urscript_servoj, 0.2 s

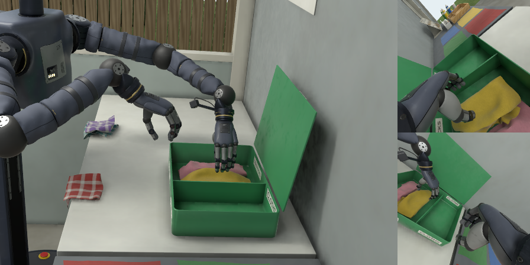R joints 65 51 -56 122 51 -75 44, 538 -151 292, 16 6 -98, 93 33 17, 26, tips 15 26 124, 21 67 125, 4 67 125, -12 67 122, -28 69 109. L joints 76 25 -89 57 107 -53 -48, 652 102 112, -1 5 -100, -34 94 5, 67, tips 15 -6 125, 21 -88 126, 4 -88 125, -12 -88 122, -27 -89 109. Torso joints 747. Base. Camera 917 -1326 832, -21 89 -39, 96 26 8
servoj([1.1346, 0.8855, -0.9835, 2.1296, 0.8884, -1.3173, 0.7703]) # right
rq_move(187) # right
set_thumb([0.015, 0.026, 0.124]) # right
set_index([0.021, 0.067, 0.125]) # right
set_middle([0.004, 0.067, 0.125]) # right
set_ring([-0.012, 0.067, 0.122]) # right
set_little([-0.028, 0.069, 0.109]) # right
servoj([1.3306, 0.4356, -1.5597, 1.0031, 1.8716, -0.9277, -0.8326]) # left
rq_move(78) # left
set_thumb([0.015, -0.006, 0.125]) # left
set_index([0.021, -0.088, 0.126]) # left
set_middle([0.004, -0.088, 0.125]) # left
set_ring([-0.012, -0.088, 0.122]) # left
set_little([-0.027, -0.089, 0.109]) # left
set_torso([0.747])
set_base([0.000, 0.000, 0.0000])

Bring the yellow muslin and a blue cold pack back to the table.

rq_move(188) # right
set_middle([0.004, 0.066, 0.125]) # right
set_ring([-0.013, 0.067, 0.122]) # right
servoj([1.2917, 0.4281, -1.5425, 0.9747, 1.8753, -0.9088, -0.8729]) # left
set_little([-0.028, -0.090, 0.109]) # left
set_base([0.000, 0.000, -0.0001])
